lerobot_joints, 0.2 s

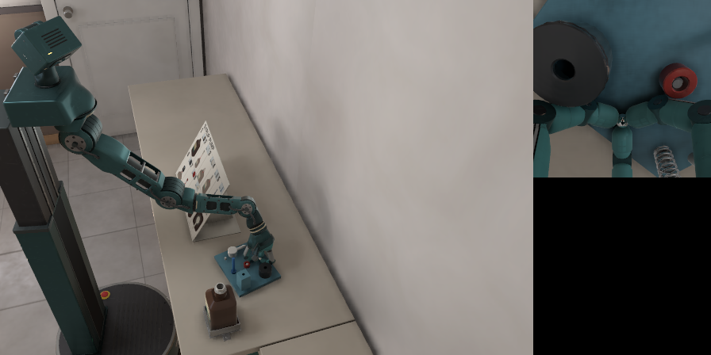R joints 7 40 46 -31 -58 -127, 625 -118 12, 1 0 -100, -65 76 0, 10, tips 0 -13 137, 12 7 137, -12 7 137. Torso joints 704. Base. Camera 463 -1207 1377, 12 75 -66, 99 -13 3
{"j1.pos": 7.4, "j2.pos": 39.5, "j3.pos": 46.0, "j4.pos": -30.8, "j5.pos": -57.6, "j6.pos": -127.4, "grip.pos": 7, "thumb_x.pos": 0.0, "thumb_y.pos": -12.9, "thumb_z.pos": 136.6, "index_x.pos": 11.5, "index_y.pos": 6.7, "index_z.pos": 136.5, "middle_x.pos": -11.5, "middle_y.pos": 6.7, "middle_z.pos": 136.5, "t1.pos": 703.6, "forward.pos": 0.0, "left.pos": 0.0, "turn_left.pos": 0.0}

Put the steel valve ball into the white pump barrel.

{"j1.pos": 7.4, "j2.pos": 39.7, "j3.pos": 45.0, "j4.pos": -30.8, "j5.pos": -57.1, "j6.pos": -127.2, "grip.pos": 5, "thumb_x.pos": 0.0, "thumb_y.pos": -13.9, "thumb_z.pos": 136.6, "index_x.pos": 12.5, "index_y.pos": 6.6, "index_z.pos": 136.5, "middle_x.pos": -7.5, "middle_y.pos": 3.7, "middle_z.pos": 136.5, "t1.pos": 703.4, "forward.pos": 0.2, "left.pos": 0.0, "turn_left.pos": 0.0}
